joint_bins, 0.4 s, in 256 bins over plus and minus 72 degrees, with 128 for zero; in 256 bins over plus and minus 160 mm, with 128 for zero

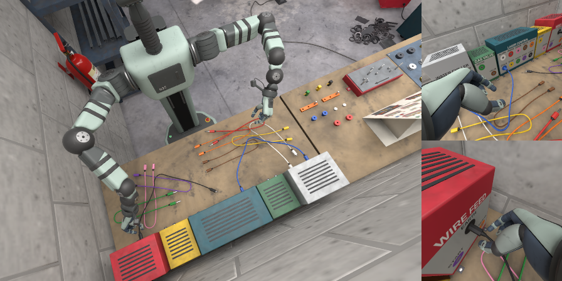R joints 113 32 29 80 46 14 61, 630 -395 156, 56 17 -81, 3 -98 -19, 13, tips 12 21 104, 13 58 105, 5 36 62, -8 34 55. L joints 117 98 68 124 48 -12 -51, 412 292 252, -5 -58 -81, -100 9 -1, 12, tips 13 -22 104, 13 -57 105, 6 -36 62, -8 -34 55. Torso joints 794. Base. Camera 732 -6 1092, -35 8 -93, 41 91 -8

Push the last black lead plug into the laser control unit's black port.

142 132 122 162 118 151 113 38 128 129 128 128 127 128 128 128 128 128 128 128 128 128 128 128 128 128 128 39 128 128 128 128 128 128 128 128 128 128 128 128 128 128 128 128
